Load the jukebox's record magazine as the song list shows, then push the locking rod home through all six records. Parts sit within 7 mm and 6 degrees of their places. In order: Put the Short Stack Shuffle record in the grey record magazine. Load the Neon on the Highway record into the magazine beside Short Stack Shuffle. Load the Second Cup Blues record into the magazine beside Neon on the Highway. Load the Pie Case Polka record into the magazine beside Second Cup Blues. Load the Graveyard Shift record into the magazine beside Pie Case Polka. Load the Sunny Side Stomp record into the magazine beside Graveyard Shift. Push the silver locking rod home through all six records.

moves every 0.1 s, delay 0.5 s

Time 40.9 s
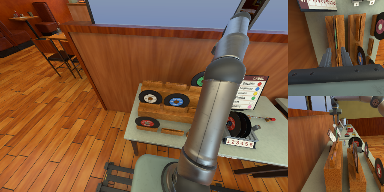C547 R609584388501600500484500401024e561543313

R500516501
R500520501
R500520500e494500502
R500519500e494500502
R499517500
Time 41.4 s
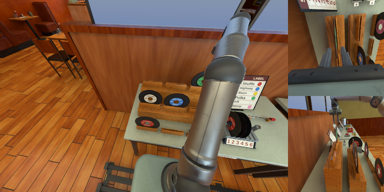C547 R609585389501600500484500401024e561543314

R501511500
R500507500
hold
hold
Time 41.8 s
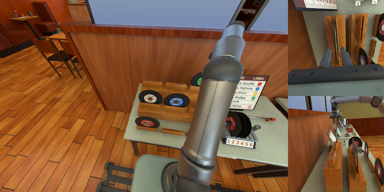C547 R609594389500600500484500401024e559543314

hold
R500500500500500500476
hold
hold
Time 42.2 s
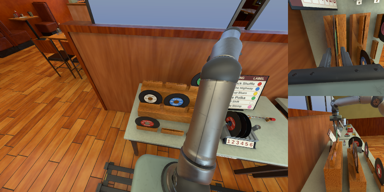C547 R609598389500600500484500401024e558543314

hold
R500497500
R500491500
R500485500
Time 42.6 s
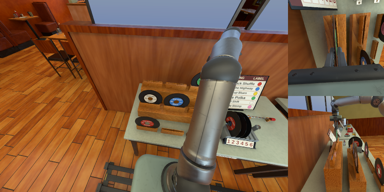C547 R609598389501600500484500401001e558543314

R500481500
R501480500
R501482500
R500488500
hold
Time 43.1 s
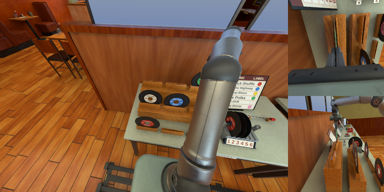C547 R609595389501600500484500401001e558543314

hold
hold
hold
R503491497
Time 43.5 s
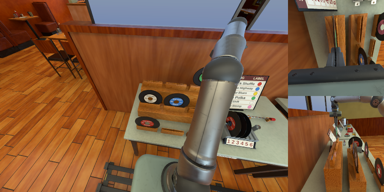C547 R609587389501600500484500401001e560544314

R508483493500498500500
R515479486500495500500
R521480481500491500500
R526483476500486500500
R528486474500483501500
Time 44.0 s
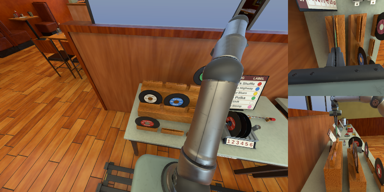C547 R609586388500600500484500401001e560544314

R529489474500482500500
R529491473499481500500
R529494473499481500500
R530498473500481500500
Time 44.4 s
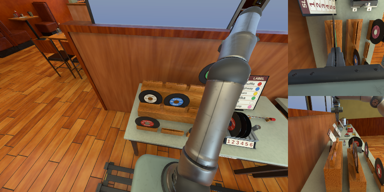C547 R617577382501600500495500400001e566542311

R530501473500481500500
R530503473500482500500
R529506473500482500500
R528508472500481499500
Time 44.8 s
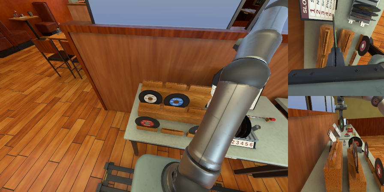C547 R629573370500600500523500403001e572541305

R528511474500481499500
R528514474499481500500
R527517475499482500500
R526518475500482500500
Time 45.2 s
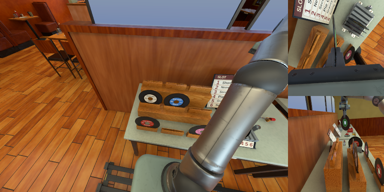C547 R643574358500600500550500413001e578540300

R525519476500481500500
R524521476500481500500
R522524477500481500500
R519526477500481499500
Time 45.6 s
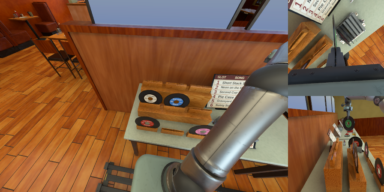C547 R655579346500600500573500431001e583540295

R513531478500482499500
R507537481500484500500
R503541486500488500500
R500543493500493500500
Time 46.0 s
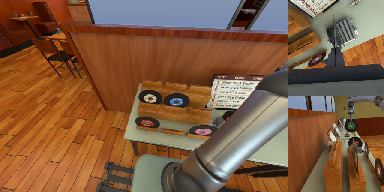C547 R666588335500600500589500455001e588540291

R499541497500497500500
R500539499
R500534500
R500529500
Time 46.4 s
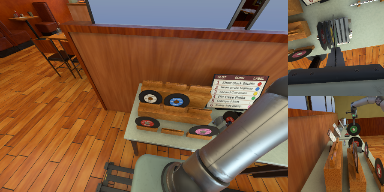C547 R671603326500600500598500480001e589539288

R500525500
R500524500
R500523500
R500523500e503506507
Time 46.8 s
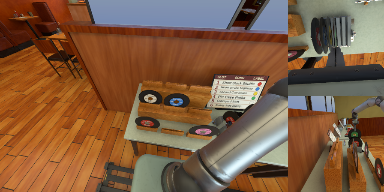C547 R671621325500600500599500484001e591541289

R500521500
R500517500
R500512500
R500507500
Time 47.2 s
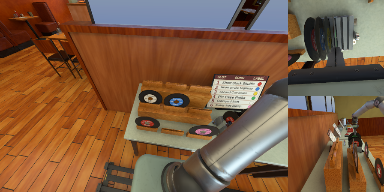C547 R671633325500600500599500484001e593544291

R500503500
hold
hold
hold
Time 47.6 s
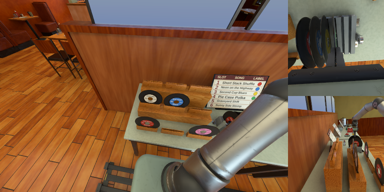C547 R671641325500600500599500484001e595546293

R500500500500500500511
hold
hold
hold
R500495500
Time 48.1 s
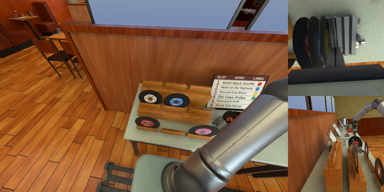C547 R671643325500600500599500484001e595546293

R500485500
R500476500
R500471500
R496471501
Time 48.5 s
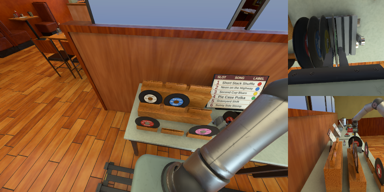C547 R671643325500600500599500484012e595546293

R489476503
R480480506500502500500
R470481508500504500500
R462481509500507500500
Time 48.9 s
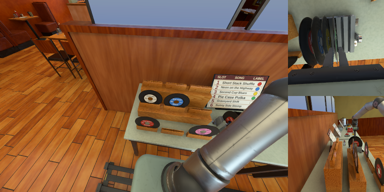C547 R671633325500600500599500484012e593544291

R456482511500510500500
R453483512500513501500
R452483512499515501500
R452484513499516500512
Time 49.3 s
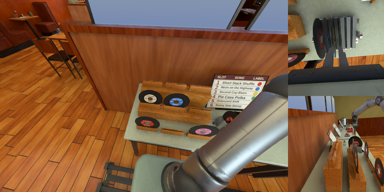C547 R662624327500600500598500481012e585537289

R451485513500516500500
R451485512500516501500
R452486512500517501500
R451486513500516500500
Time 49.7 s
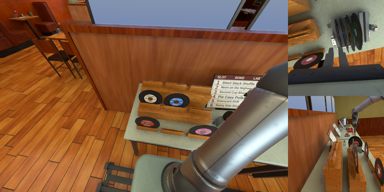C547 R642616332500600500593500463012e570529285

R451486513500516500500
R451486513500516501500
R451486513500516501500
R451488512500516501500
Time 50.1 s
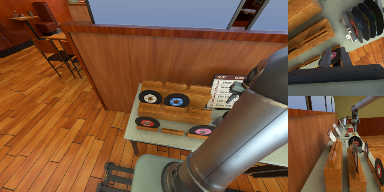C547 R620609338500600500581500441024e558524278

R450492513500517500500
R450495513500517500500
R449497513500516501500
R450499513500516501500
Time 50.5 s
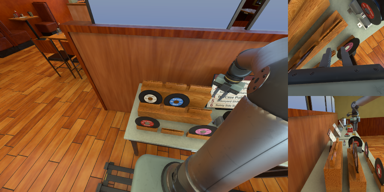C547 R599603344501600500564500423024e550521271

R449499513500516500500
R449499513500516500500
R449500514500516501500
R450501514500516501500
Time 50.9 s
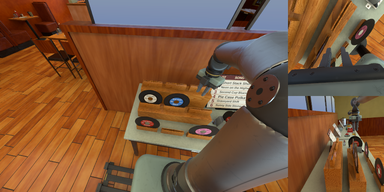C547 R576600350501600500542500409024e546520267

R450501513501517500500
R449502513501516500500
R450503513500515501500
R453504512500512501500
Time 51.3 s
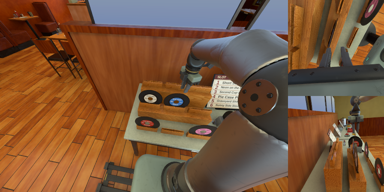C547 R554600355500600499519499402024e543520269

R458505511500509500500
R464507509500506500500
R471508508
R480509505501501500500
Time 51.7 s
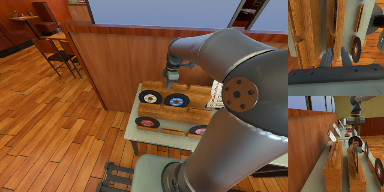C547 R531601361500600500494500400024e539521274

R488509503
R495507501
R498503501
hold
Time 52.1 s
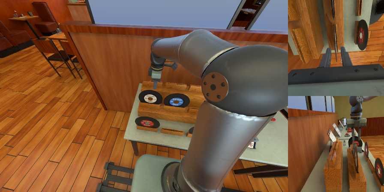C547 R515604365500600499485499401024e536523280

hold
hold
hold
hold
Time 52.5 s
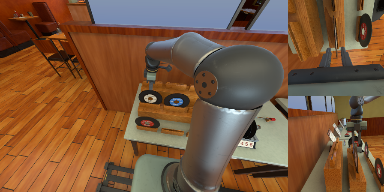C547 R512607366501600500484500401024e534524282

R501500500
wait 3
R500508500
R500516500
R500520500
R500521500
